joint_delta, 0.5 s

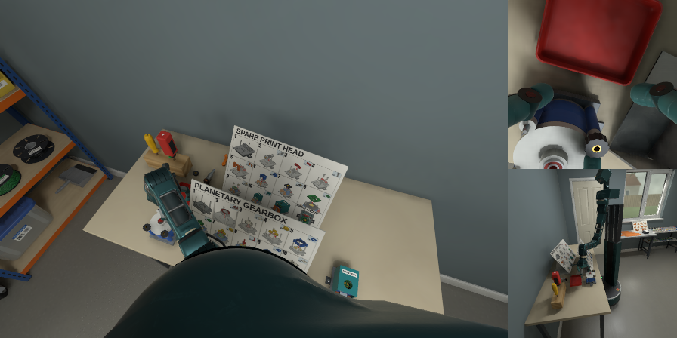R joints -22 22 80 11 -69 153, 520 180 97, 0 -12 -99, -69 -71 9, 84, tips 0 -48 152, 41 24 152, -48 28 153. Torso joints 828. Base. Camera 97 -20 861, 55 -13 -82, -23 -97 0

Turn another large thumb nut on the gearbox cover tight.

R510554412507536484493t500500500i500500500m508495500 B500500500
